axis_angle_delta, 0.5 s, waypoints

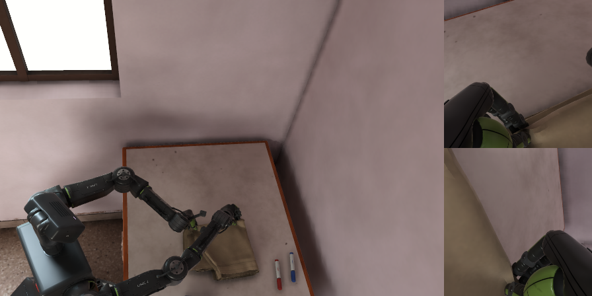R 758 -106 59, 51 -33 -79, 34 93 -17, 1, tips 16 35 125, 21 53 126, 2 50 126, -13 48 121, -28 49 109. L 583 -42 63, 30 -31 -90, -38 -91 19, 0, tips 17 -39 124, 21 -55 127, 6 -54 127, -13 -49 122, -28 -49 110. Base. Camera 49 -704 1673, 43 47 -77, 83 -55 13

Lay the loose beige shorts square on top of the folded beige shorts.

right position: 0.0 0.2 -0.5; rotation: 1.00 -0.10 0.00 1.6; gripper: 0.0; thumb: 0.4 4.2 -2.2; index: -0.3 -2.5 -1.3; middle: 0.3 -1.3 -0.7; ring: 0.0 0.0 0.1; little: 0.0 0.1 0.0
left position: 0.1 0.2 -0.6; rotation: 1.00 -0.02 -0.05 1.9; gripper: 0.0; thumb: 0.4 -3.7 -2.0; index: -0.2 2.7 -1.3; middle: -0.1 1.4 -0.7; ring: 0.1 0.1 -0.1; little: 0.0 -0.1 0.0
base: 0.0 0.0 0.0
